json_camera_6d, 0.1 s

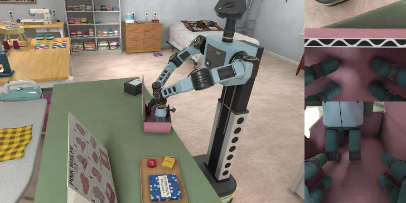R 30 67 1426, -1 76 -65, -100 -3 -2, 73, tips 18 -47 132, 19 43 133, -19 45 132, -19 -44 132. L 47 148 1369, -4 87 49, 0 49 -87, 37, tips 19 26 111, 19 -26 111, -19 -27 111, -19 26 111. Base. Camera 1655, 4 -87 -49
{"right": {"position": [0.030, 0.067, 1.426], "rotation": [0.038, -0.650, -0.759, -0.999, -0.034, -0.021], "gripper": 0.073, "thumb": [0.018, -0.047, 0.132], "index": [0.019, 0.043, 0.133], "middle": [-0.019, 0.045, 0.132], "ring": [-0.019, -0.044, 0.132]}, "left": {"position": [0.047, 0.148, 1.369], "rotation": [0.999, 0.035, 0.018, -0.002, 0.490, -0.872], "gripper": 0.037, "thumb": [0.019, 0.026, 0.111], "index": [0.019, -0.026, 0.111], "middle": [-0.019, -0.027, 0.111], "ring": [-0.019, 0.026, 0.111]}, "base": [0.000, 0.000, 0.000]}

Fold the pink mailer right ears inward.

{"right": {"position": [0.029, 0.068, 1.426], "rotation": [0.037, -0.650, -0.759, -0.999, -0.033, -0.020], "gripper": 0.082, "thumb": [0.018, -0.049, 0.132], "index": [0.019, 0.049, 0.132], "middle": [-0.019, 0.050, 0.131], "ring": [-0.019, -0.049, 0.131]}, "left": {"position": [0.048, 0.156, 1.373], "rotation": [0.999, 0.035, 0.016, -0.003, 0.491, -0.871], "gripper": 0.043, "thumb": [0.019, 0.030, 0.113], "index": [0.019, -0.033, 0.114], "middle": [-0.019, -0.032, 0.114], "ring": [-0.019, 0.031, 0.113]}, "base": [0.000, 0.000, 0.000]}
